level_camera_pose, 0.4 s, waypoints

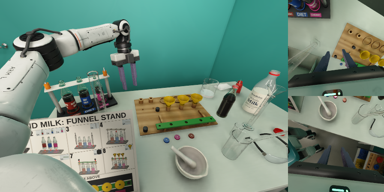R 334 331 48, -6 98 19, 95 0 31, 42. L -73 311 542, 9 99 -10, 75 0 66, 53. Base. Head 36 35. Camera 528, 0 57 82, 100 0 0
R584583262494598519595500531042 L482578385509599490575500566053 B500500500 E500500

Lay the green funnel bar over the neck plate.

L514587373531594485545500589053
